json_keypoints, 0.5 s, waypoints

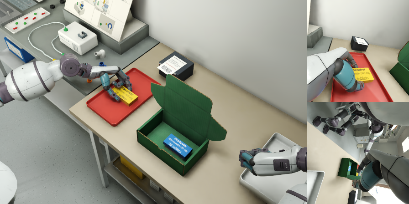R 821 -332 212, 43 64 -64, -83 56 0, 15, tips 22 33 153, 23 83 154, 9 54 93. L 841 274 28, 1 -74 -67, -100 -1 0, 32, tips 21 -21 153, 21 -94 155, 9 -54 91. Base. Camera 223 -467 1083, 48 44 -76, 67 -74 0
{"right": {"points": [769.2, -408.2, 288.9, 835.3, -341.7, 211.9, 806.0, -321.9, 212.0], "thumb": [21.8, 32.8, 153.1], "index": [23.0, 82.9, 154.4], "middle": [8.8, 54.1, 93.3]}, "left": {"points": [840.1, 363.4, 108.3, 815.1, 273.9, 28.0, 867.6, 274.4, 28.2], "thumb": [21.2, -21.0, 153.4], "index": [21.5, -93.5, 154.7], "middle": [8.8, -54.3, 91.2]}, "base": [0.0, 0.0, 0.000]}

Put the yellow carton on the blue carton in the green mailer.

{"right": {"points": [769.1, -408.3, 289.0, 835.2, -341.8, 212.1, 805.8, -322.0, 212.2], "thumb": [21.6, 32.1, 153.2], "index": [22.9, 83.3, 154.5], "middle": [8.7, 54.1, 93.4]}, "left": {"points": [817.3, 323.4, 170.4, 800.3, 234.0, 90.0, 836.9, 234.4, 90.2], "thumb": [22.2, -31.3, 152.4], "index": [22.5, -83.2, 153.7], "middle": [8.9, -54.1, 83.4]}, "base": [0.0, 0.2, 0.000]}
